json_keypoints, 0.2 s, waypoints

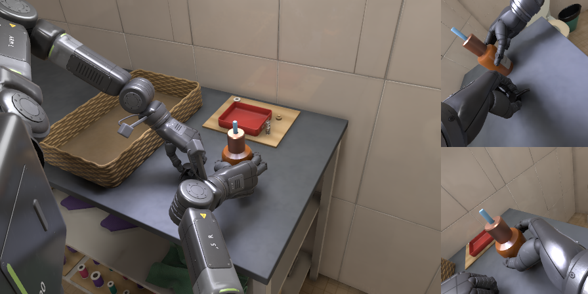R 420 319 893, 15 90 -41, 99 -16 0, 64, tips 17 9 124, 25 88 125, 7 88 125, -10 43 56, -22 42 51. L 305 387 841, 0 0 -100, -84 54 0, 14, tips 16 -33 123, 21 -60 125, 3 -64 126, -12 -57 122, -28 -59 109. Base. Camera 261 -326 1472, 15 77 -63, 97 -24 -7
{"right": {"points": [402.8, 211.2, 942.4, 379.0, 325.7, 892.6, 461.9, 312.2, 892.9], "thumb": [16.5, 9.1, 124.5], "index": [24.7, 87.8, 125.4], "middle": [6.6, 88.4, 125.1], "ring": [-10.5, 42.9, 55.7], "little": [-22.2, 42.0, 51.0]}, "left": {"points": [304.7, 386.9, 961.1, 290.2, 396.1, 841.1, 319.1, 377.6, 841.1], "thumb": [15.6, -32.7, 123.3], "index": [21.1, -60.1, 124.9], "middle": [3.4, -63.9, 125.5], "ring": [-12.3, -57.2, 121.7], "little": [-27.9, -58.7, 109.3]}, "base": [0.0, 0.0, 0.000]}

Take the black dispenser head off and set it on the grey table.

{"right": {"points": [403.2, 210.3, 939.0, 386.6, 323.5, 889.0, 454.9, 312.3, 888.8], "thumb": [16.5, 56.1, 110.5], "index": [22.0, 61.9, 122.3], "middle": [5.5, 61.5, 119.1], "ring": [-10.7, 43.1, 55.2], "little": [-21.5, 41.1, 50.7]}, "left": {"points": [305.3, 387.0, 958.3, 296.8, 392.6, 838.3, 313.8, 381.8, 838.3], "thumb": [16.6, -51.1, 117.2], "index": [20.0, -49.1, 120.9], "middle": [4.4, -52.9, 121.4], "ring": [-12.3, -57.1, 121.7]}}
